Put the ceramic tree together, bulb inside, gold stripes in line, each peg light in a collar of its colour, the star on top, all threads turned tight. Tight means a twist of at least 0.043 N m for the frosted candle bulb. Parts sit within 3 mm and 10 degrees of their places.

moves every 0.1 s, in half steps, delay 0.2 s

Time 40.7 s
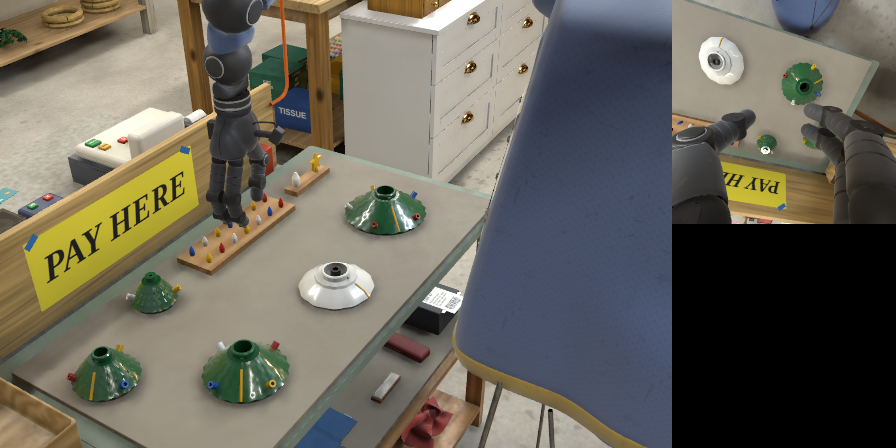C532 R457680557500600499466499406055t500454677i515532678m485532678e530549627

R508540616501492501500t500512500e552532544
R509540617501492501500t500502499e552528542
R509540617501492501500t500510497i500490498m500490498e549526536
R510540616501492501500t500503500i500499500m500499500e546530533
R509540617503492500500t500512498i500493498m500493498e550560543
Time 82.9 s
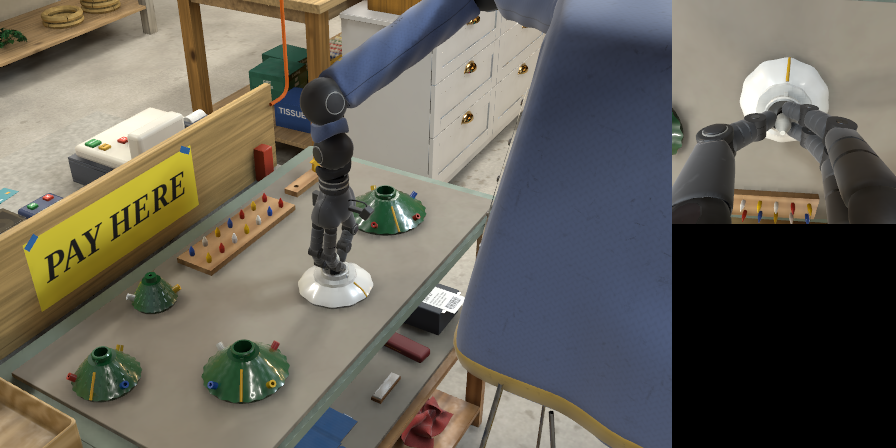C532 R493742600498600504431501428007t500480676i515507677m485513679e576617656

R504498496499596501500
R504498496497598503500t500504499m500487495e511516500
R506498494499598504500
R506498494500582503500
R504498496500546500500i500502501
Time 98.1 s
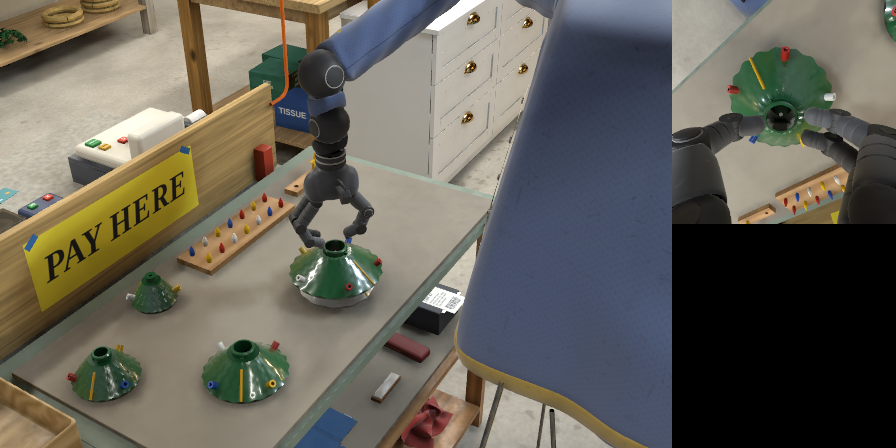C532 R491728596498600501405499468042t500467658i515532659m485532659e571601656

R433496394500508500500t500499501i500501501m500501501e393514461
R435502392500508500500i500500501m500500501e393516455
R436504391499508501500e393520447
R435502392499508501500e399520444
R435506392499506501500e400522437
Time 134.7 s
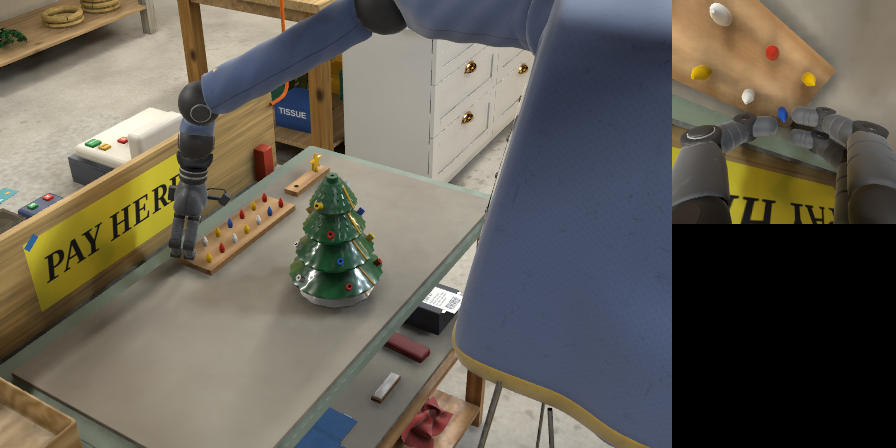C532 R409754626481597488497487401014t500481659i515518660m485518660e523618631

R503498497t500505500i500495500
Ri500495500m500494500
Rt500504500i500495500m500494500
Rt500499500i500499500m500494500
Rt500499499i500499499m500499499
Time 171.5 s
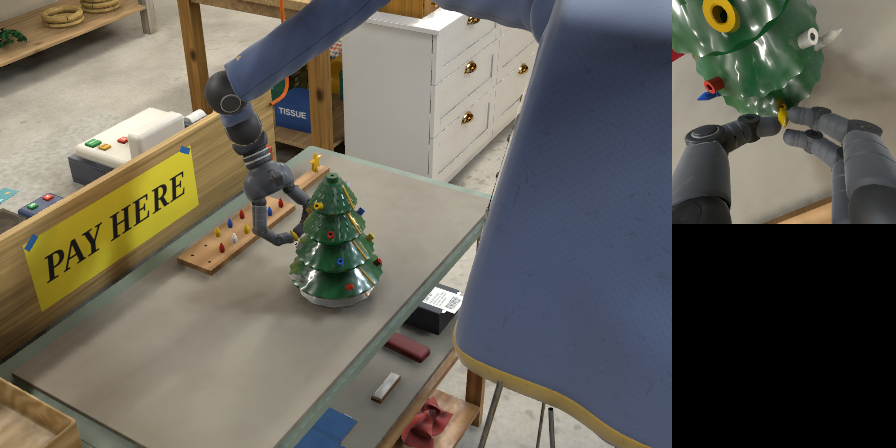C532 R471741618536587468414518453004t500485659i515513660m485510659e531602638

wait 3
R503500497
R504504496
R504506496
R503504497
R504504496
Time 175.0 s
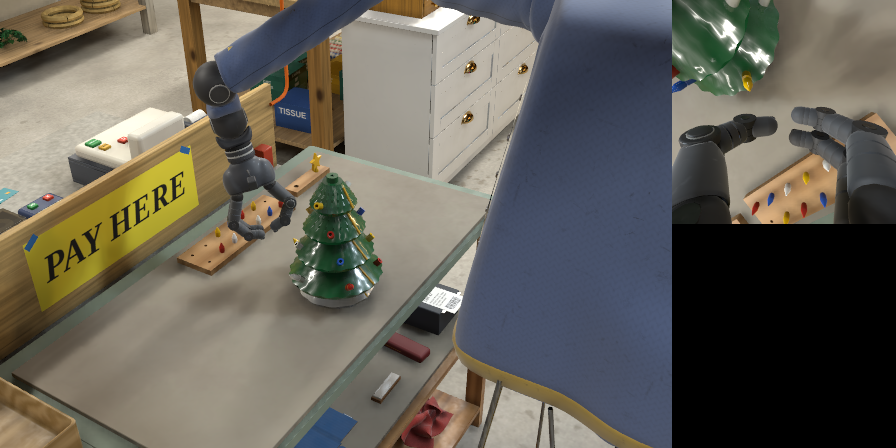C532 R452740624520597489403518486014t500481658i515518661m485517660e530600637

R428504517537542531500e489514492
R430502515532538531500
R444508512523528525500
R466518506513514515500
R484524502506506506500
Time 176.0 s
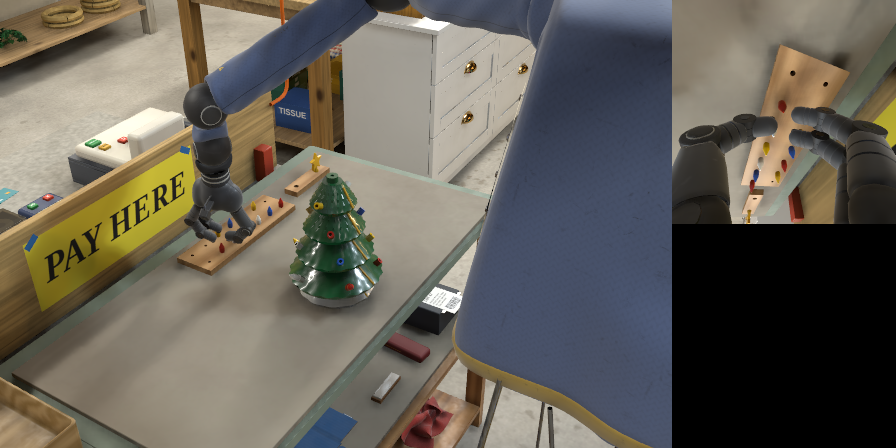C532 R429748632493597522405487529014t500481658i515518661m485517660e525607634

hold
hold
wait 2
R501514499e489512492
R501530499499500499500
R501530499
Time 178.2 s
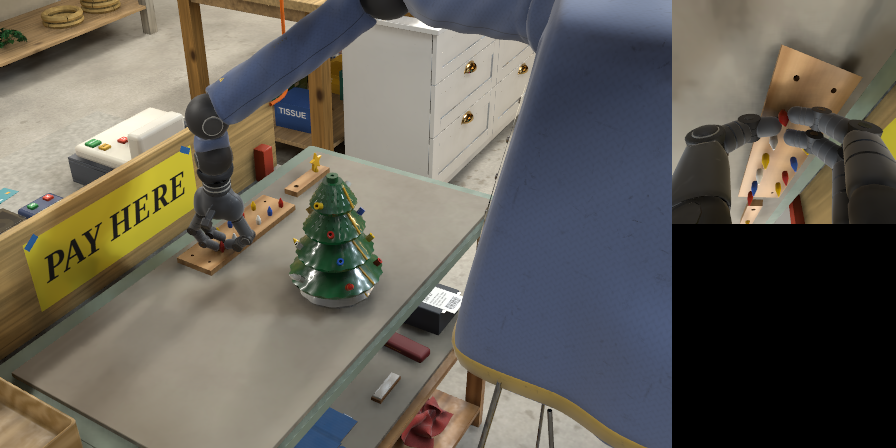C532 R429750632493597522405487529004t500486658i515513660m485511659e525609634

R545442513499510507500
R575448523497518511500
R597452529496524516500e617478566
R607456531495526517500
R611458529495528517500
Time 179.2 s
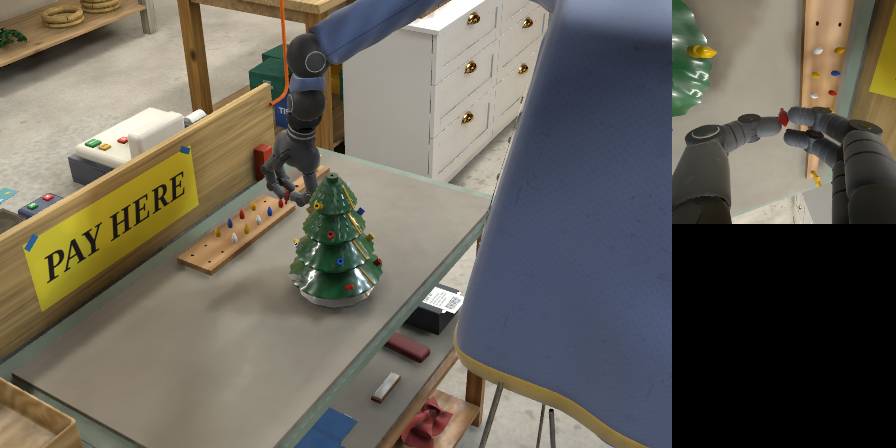C532 R473727645477595521430469564004t500486658i515513660m485511659e585597659

R616484481488532521500e666516507
R614488468486532523500e664516495
R611496452485532521500e654520485
R605500437485530521500e647520478
R595506425485528521500
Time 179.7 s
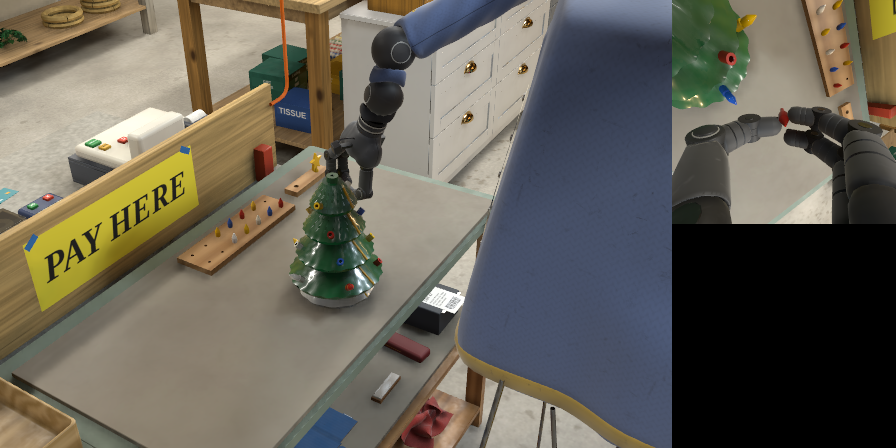C532 R504724639464591520459465584004t500486658i515513660m485511659e628600660

R586512414485528519500
R575518405485526519500
R562522399483526520500
R547528400483522517500
R530532406486518514500
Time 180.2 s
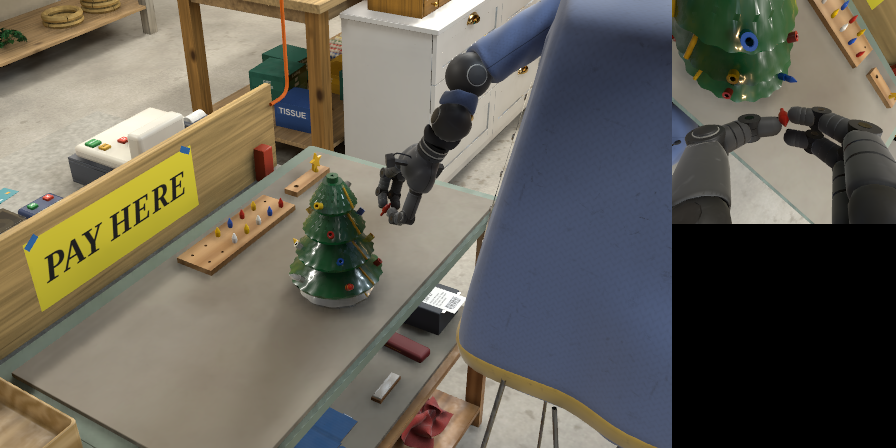C532 R525728616452586519489473596004t500486658i515513660m485511659e654606653

R506534431492512509500
R489530459496504504500
R479526482
R479522493
R487512496
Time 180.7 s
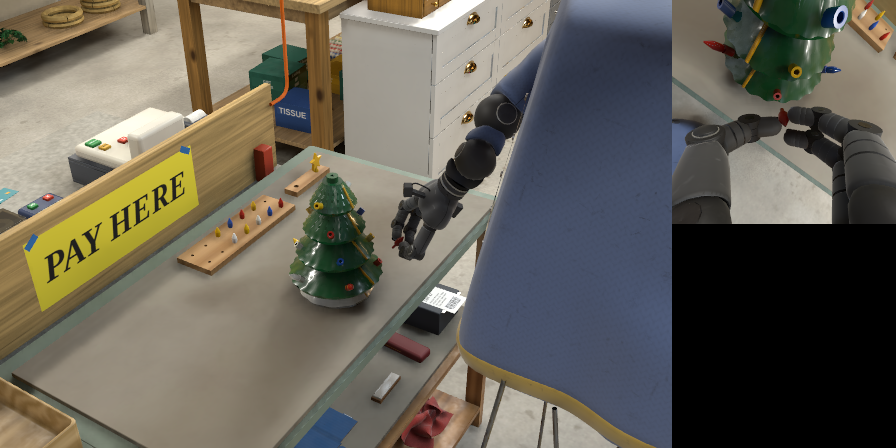C532 R527737601448584518500479598004t500486658i515513660m485511659e649613654

hold
R500496497
hold
hold
hold
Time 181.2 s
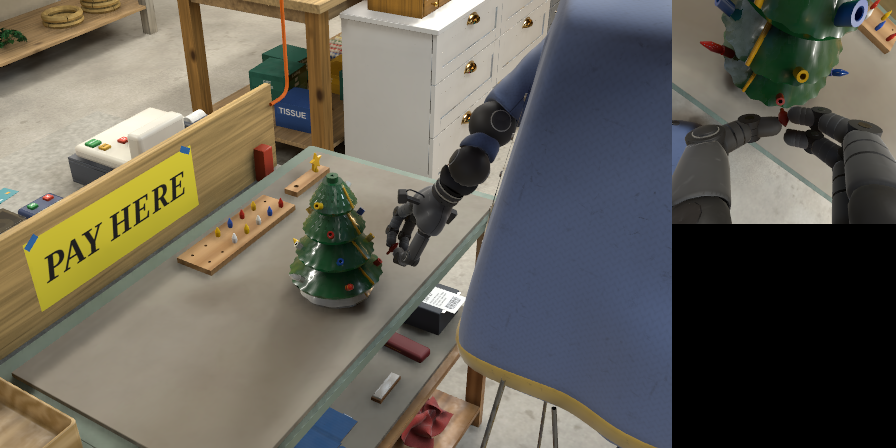C532 R525739601448584517499479598004t500486658i515513660m485511659e646614654

hold
hold
R494502497500500503500
R489508497499500504500
R487510496500500506500
R489510497
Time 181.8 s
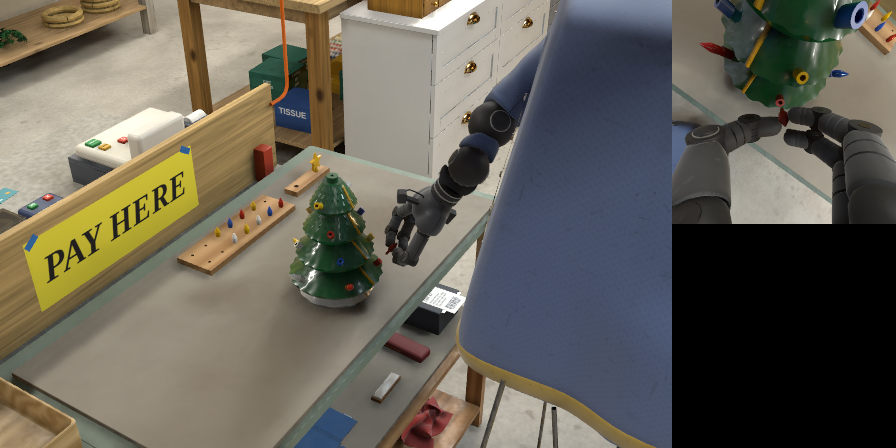C532 R524740601447583517499480598004t500486658i515513660m485511659e646615655

R494506497500500503500
hold
hold
hold
hold
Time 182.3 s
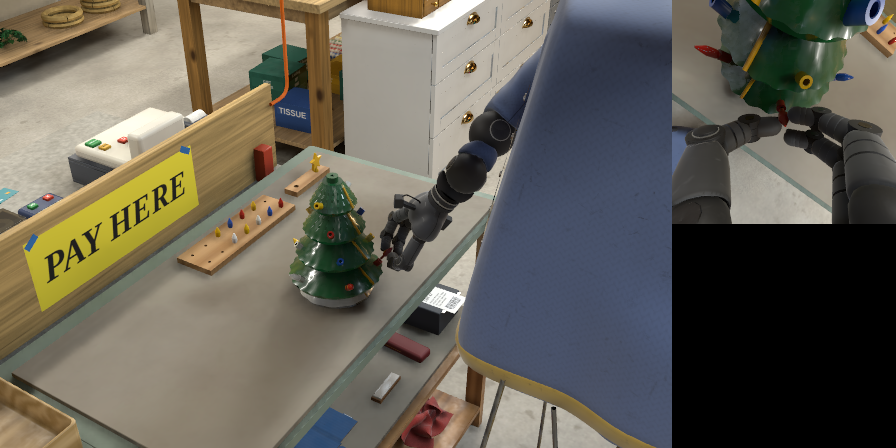C532 R522742601445582517500480598004t500486658i515513660m485511659e645616655

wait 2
R500500497
R497504497
R497506497
R499506499
R497504497
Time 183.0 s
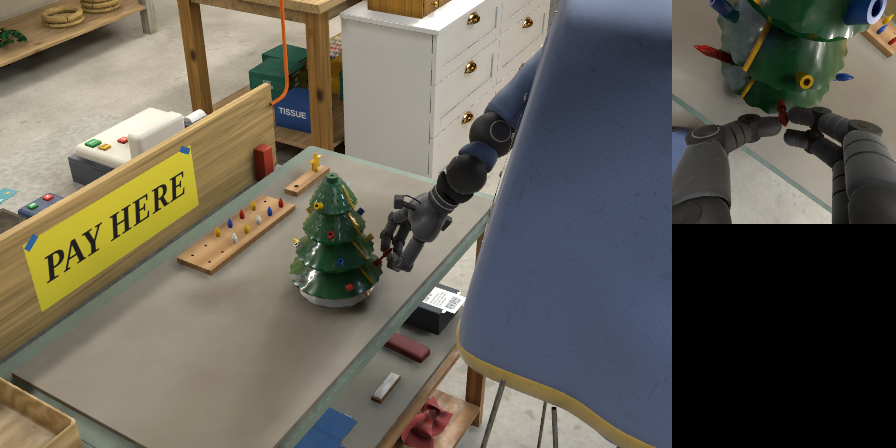C532 R521743601445582517500480598004t500486658i515513660m485511659e644617655

R494504497
R493504499
R493504499
hold
hold
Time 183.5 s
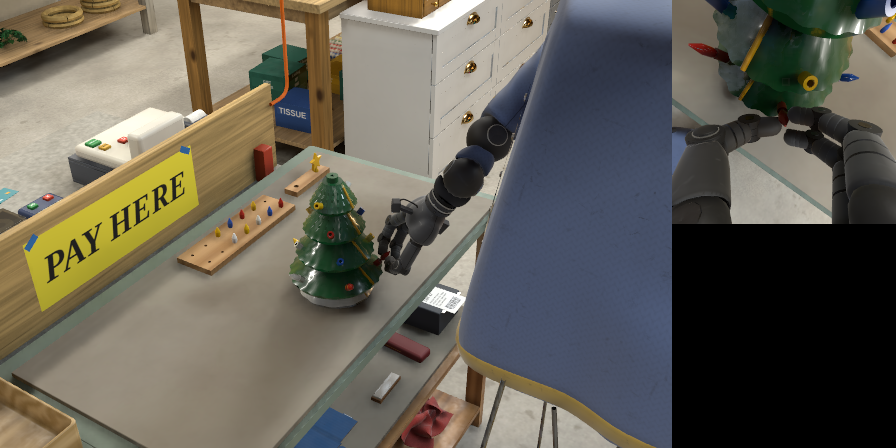C532 R520745601445582517500480598004t500486658i515513660m485511659e642618655

hold
Rt500501500i500499499
R500498497t500501500i500499500
Rt500498500i500502500m500502500
Rt500497500i500503500m500503500
Rt500495500i500504500m500505500
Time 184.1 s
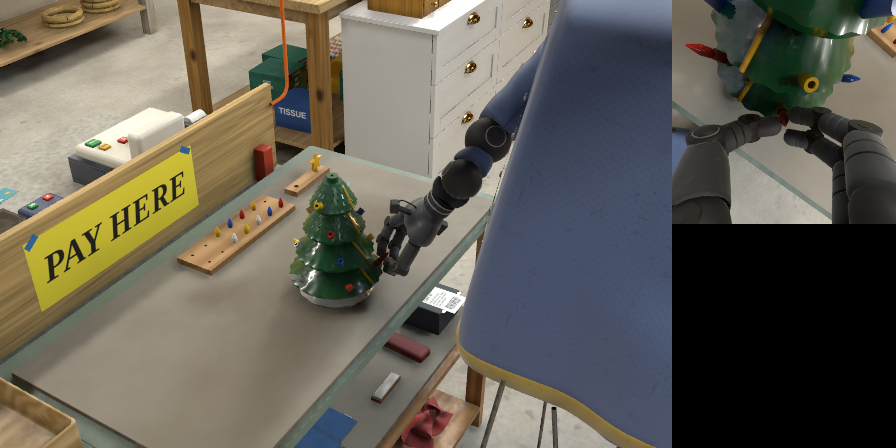C532 R520745601445582517500480598004t500486659i515514660m485511659e642619655

Rt500497500m500505500
hold
hold
R508488497m500501501
R523474497
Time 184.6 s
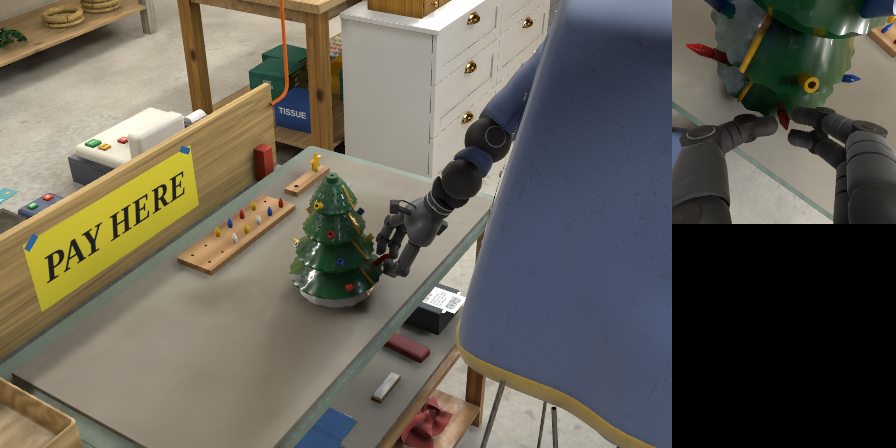C532 R520745601445582517500480598013t500481659i515518660m485517659e642619655

R534464508501498499500
R533464526506494494500
R518470556508488489500
R499476585512482481500
R479480602515478476500
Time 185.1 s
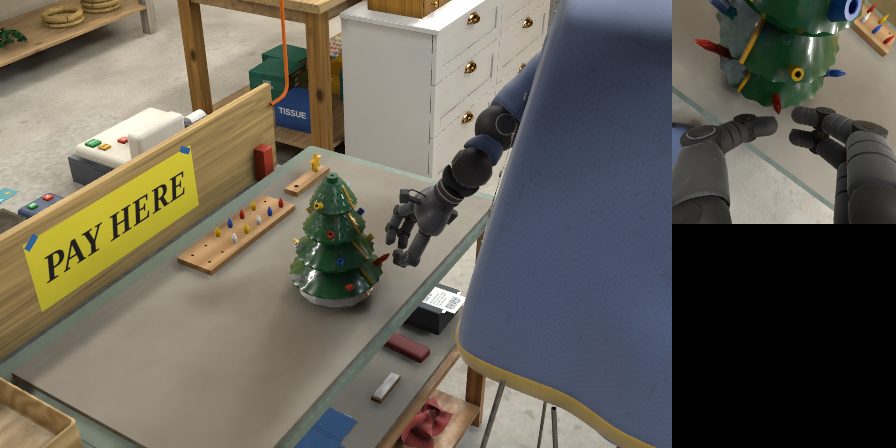C532 R526738605446583517496477597014t500481659i515518660m485517660e653612653

R459484605517476474500e452478518
R441488604517476474500e420484522
R428492597515476473500e396486527
R418498588514474471500e376488527
R411502581514474471500e363490523
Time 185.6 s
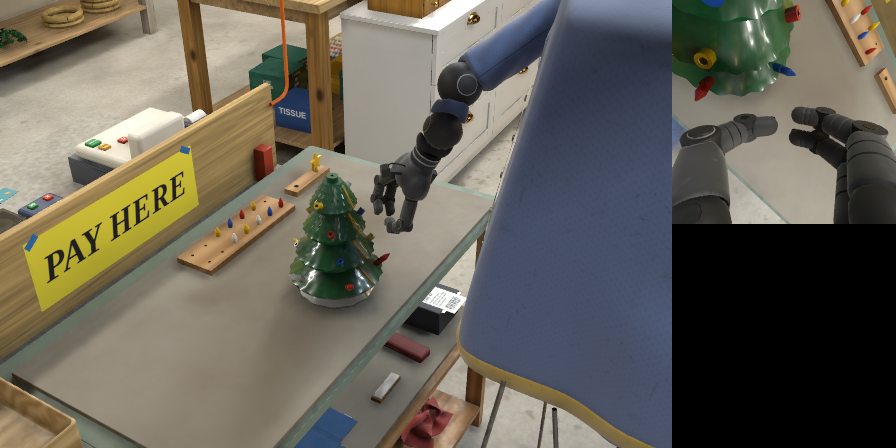C532 R517735633460590519471468590014t500481659i515518660m485517660e639607657

R405504575514474471500e355492518
R401506574512472473500e347490508
R401508571511470472500
R401508571511470472500
R402510569508472472500e344502483
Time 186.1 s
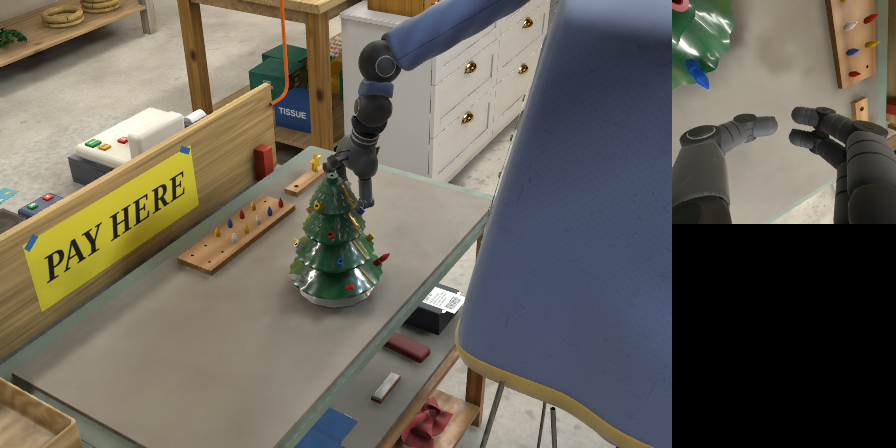C532 R493737655478596520442471576014t500481659i515518660m485517660e602604661

R401510568507472473500e340496473
R402510564507474476500
R408510558505478480500
R427516544504484487500
R457524525
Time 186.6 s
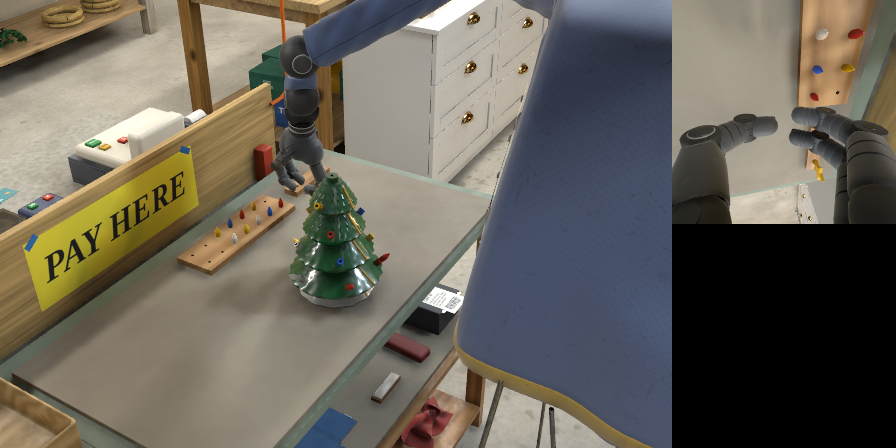C532 R468740673497598521419485557014t500481659i515518660m485517660e563604654

R483530509
R496530501503498500500e476522488
R500522497
hold
R499500496
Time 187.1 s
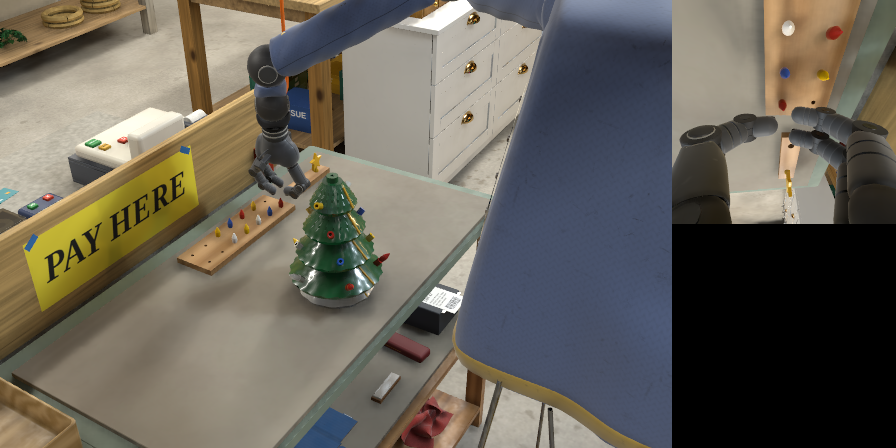C532 R460748679500597522415488552014t500481659i515518660m485517660e554609650

hold
hold
R501496499
hold
hold
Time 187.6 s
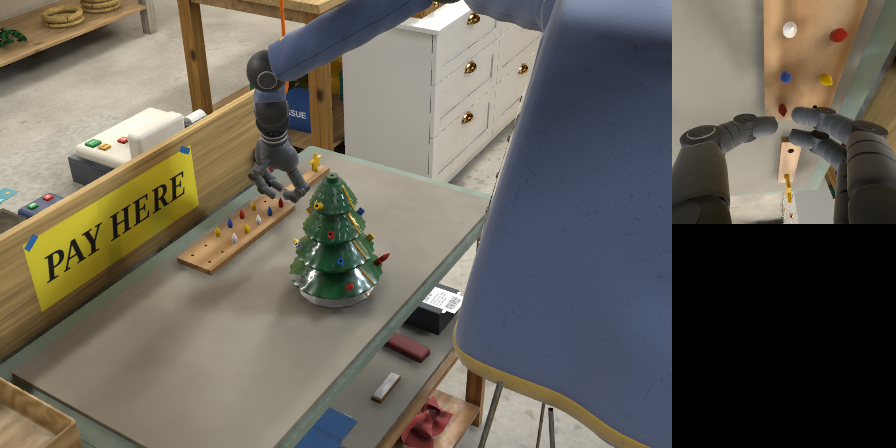C532 R459749678500597523415488552014t500481659i515518660m485517660e553609650

hold
R503510500500502500500
R504522504501502501500
R503526503
R503518500
R501510496
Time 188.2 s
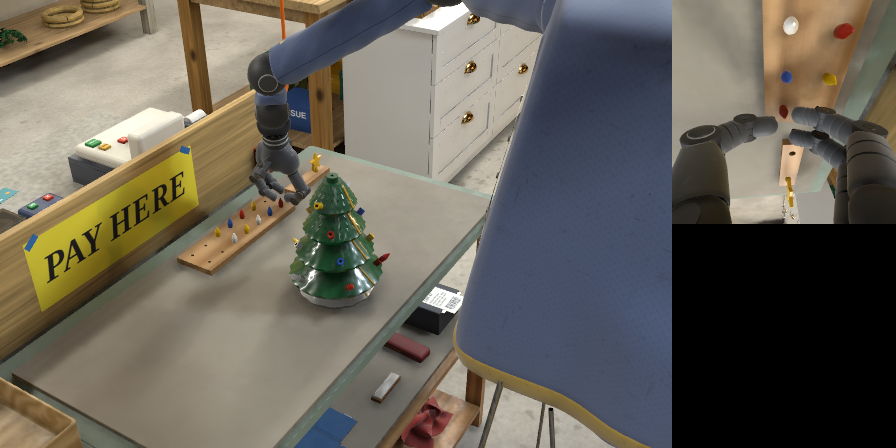C532 R460753680500597523416487553014t500481659i515518660m485517660e553612649

R501504496t500504500i500495500m500496500
Rt500505500m500495500
Rt500505500i500495500m500495500
Rt500504500i500494500m500495500
Rt500499500i500499500m500495500
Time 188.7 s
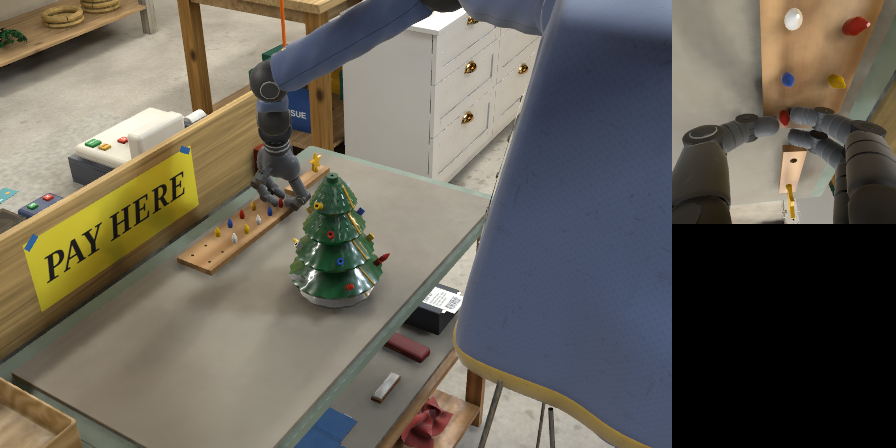C532 R460755679499597523416487553007t500485659i515515660m485514660e553613649

Rm500495500
Rt500500499i500498499m500500499
hold
R501494499t500502499
R501476499
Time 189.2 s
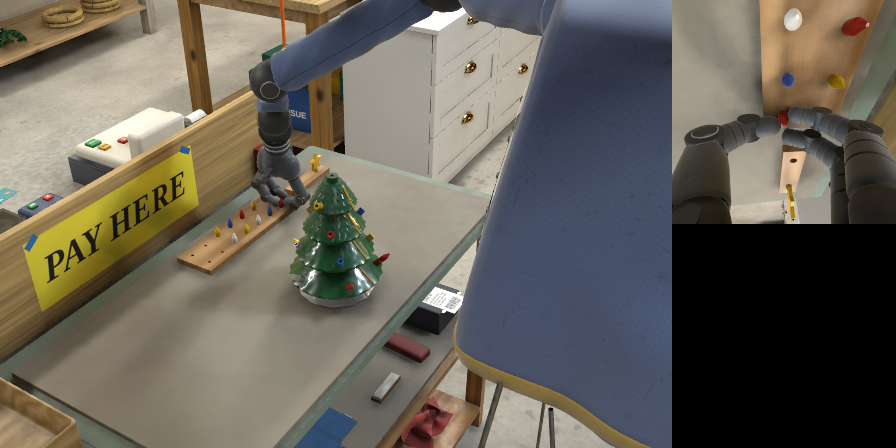C532 R460755679499597523416487553004t500485658i515514660m485509660e553613649

R501454496500500500500e500478503
R503440491497500500500t500501500i500498499e506470506
R508440486496498499500e510474507
R521448467486496497500e523480511
R535456447475492498500e536480515
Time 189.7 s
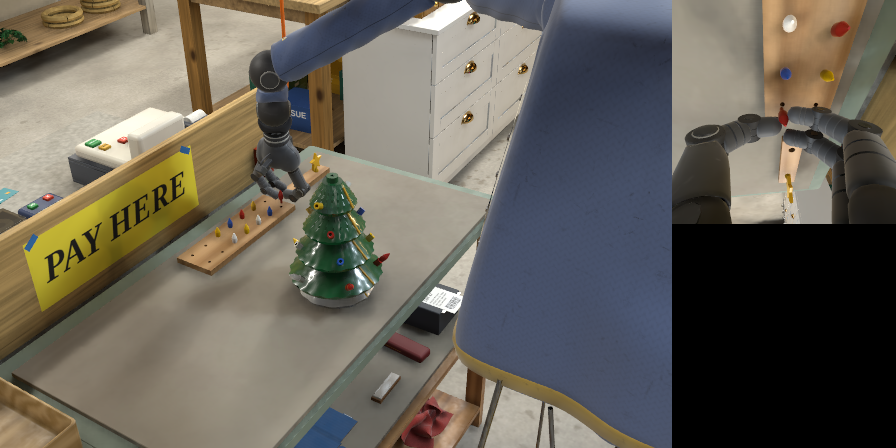C532 R460746679499598522416487553003t500486658i515513660m485510660e556606651

R548456430465490496500
R555452417459488496500
R557452410455486498500
R555452409450486499500e550496515
R557454407450486499500
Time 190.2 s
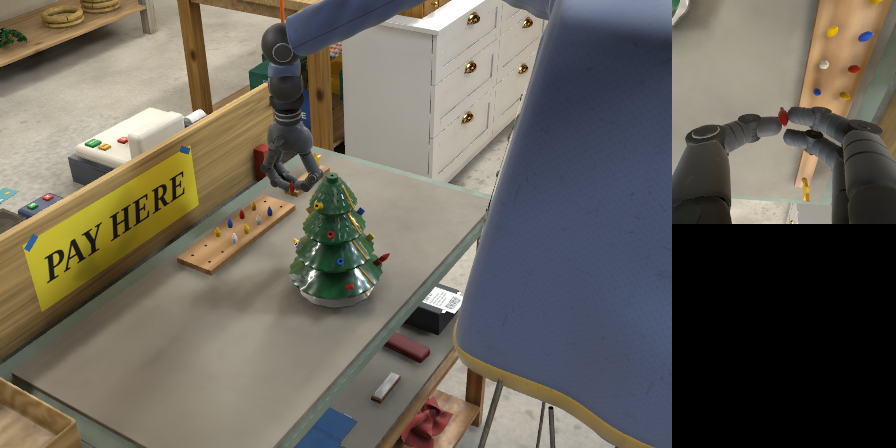C532 R471734662500600496411502546003t500486658i515513660m485510660e572601656

R555454409455486501500
R552460414459488502500
R545466424466490501500
R532484439477494500500
R518502453e507510501
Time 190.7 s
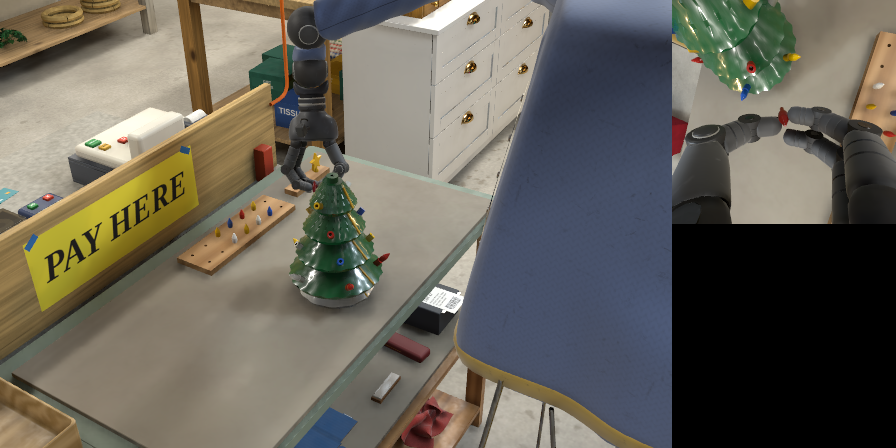C532 R486723638502591459406516531003t500486658i515513660m485510660e586601659

R509516467
R504516476
R504510484
R503502491
hold
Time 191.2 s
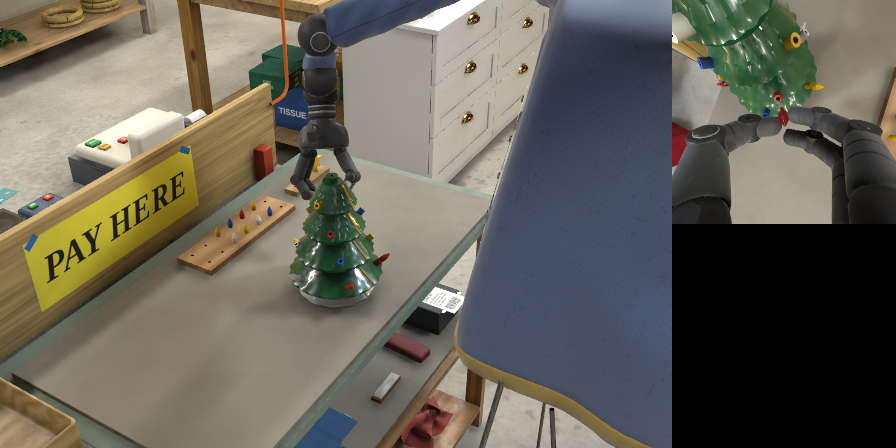C532 R489725628503588453406518528003t500486658i515513660m485510660e588603659

hold
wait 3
R503500491
R503504486499500499500
R503506483497500500500
R501506484
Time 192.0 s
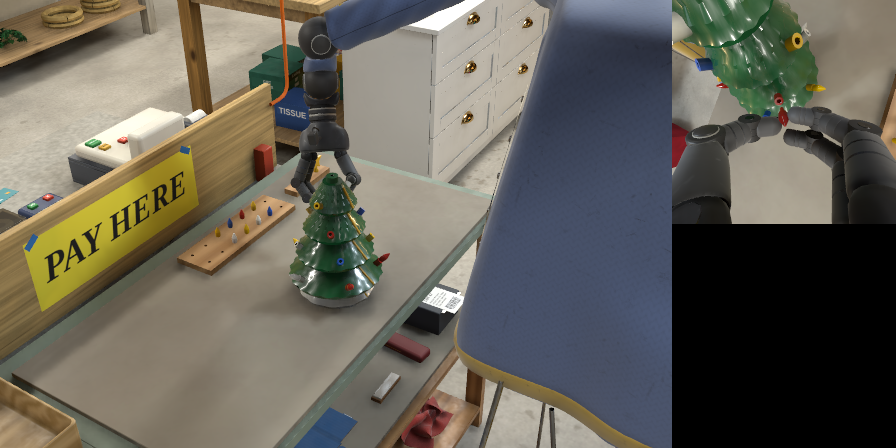C532 R490726627503588452406518528003t500486658i515513660m485510660e588604659

R503502489
hold
hold
hold
hold
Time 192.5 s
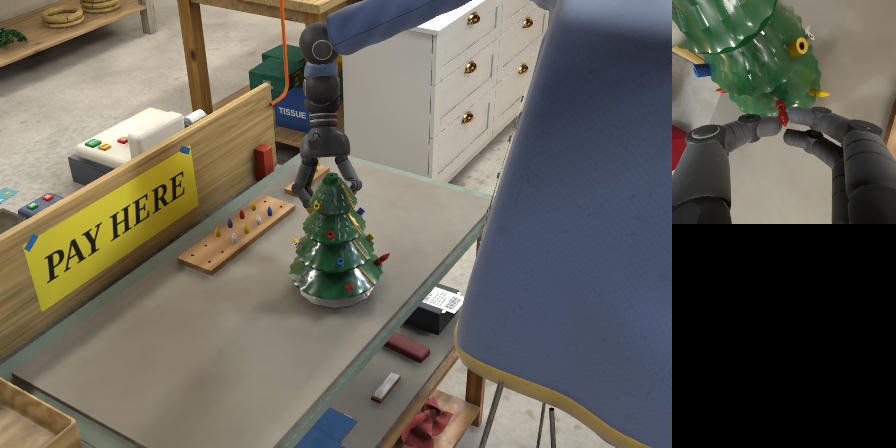C532 R490727625502587451406518528003t500486658i515513660m485510660e588605659

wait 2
R503502497
R504506496
R503506494
R501506496
R501504493
R501504490
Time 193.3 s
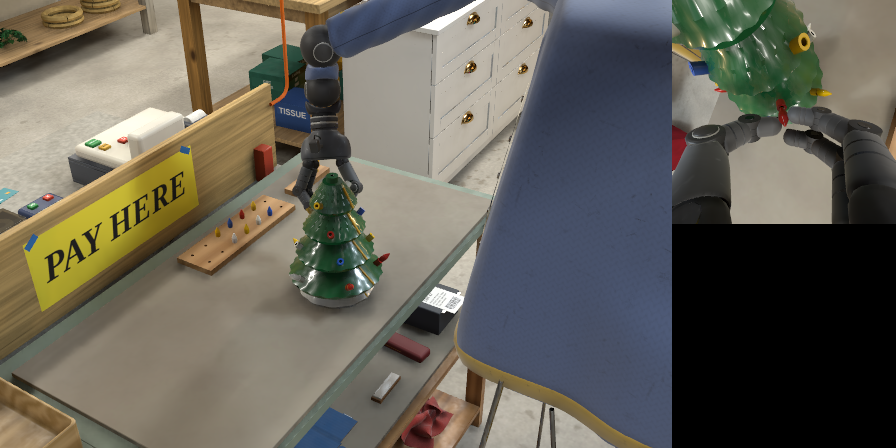C532 R490729625503587451406518528003t500486658i515513660m485510660e588606659

R503504489
R501504490
hold
hold
hold
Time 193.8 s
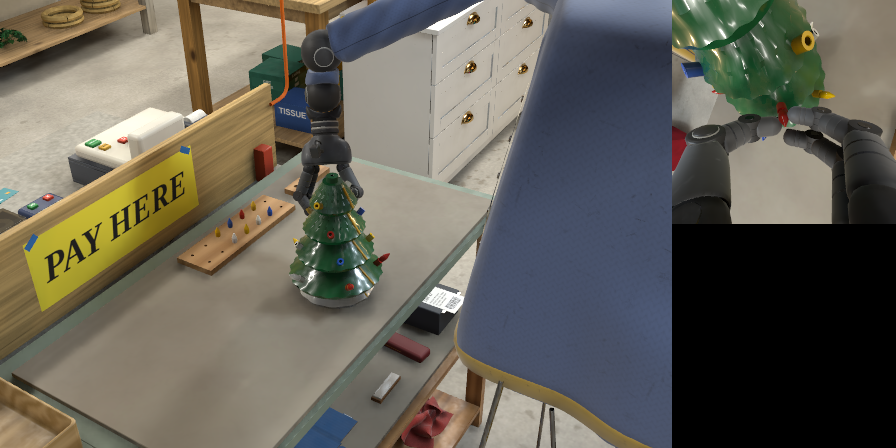C532 R490731623503587451406518528003t500486658i515513660m485510660e588607659

Ri500499500
Rt500500501i500499500
Rt500498500i500502500m500502500
Rt500497500i500503500m500503500
Rt500496499i500504499m500505500
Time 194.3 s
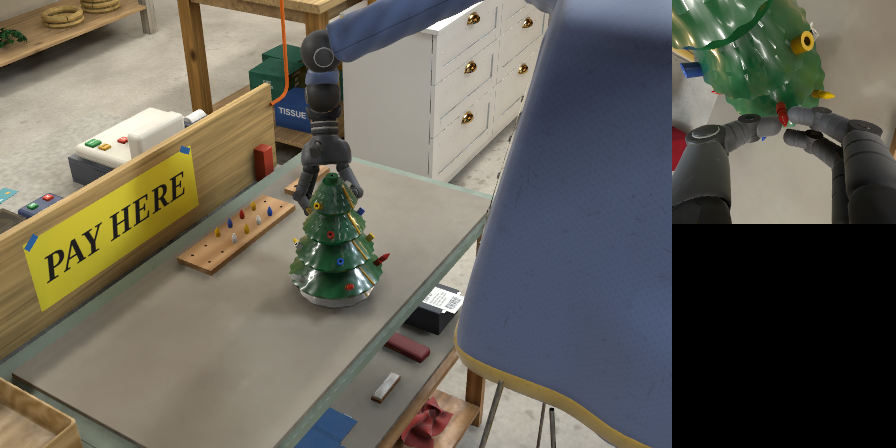C532 R490731623503587451406518528004t500485659i515514661m485511659e588607659

Rt500497500i500503500m500506500
Ri500502500
hold
R500488506
R497474520
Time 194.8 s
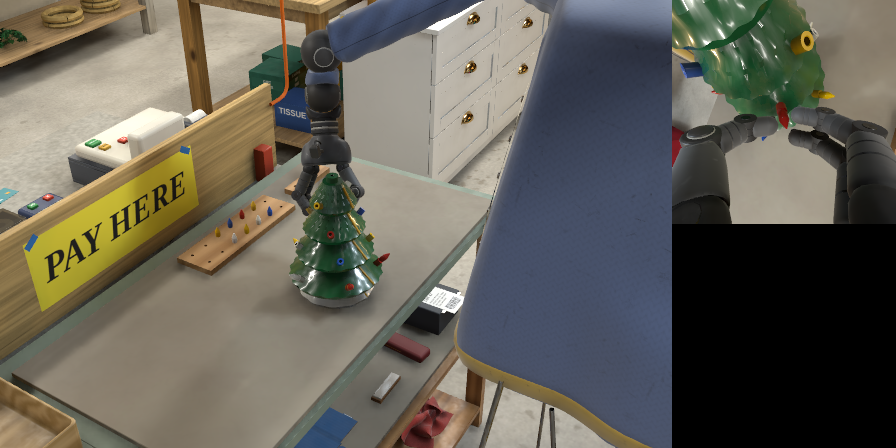C532 R490731623502587451406518528014t500481659i515518660m485517660e588607659

R486470531503500500500
R471480533509498503500e466482498
R447498535518496504500
R421512538527494507500
R406522540534494508500
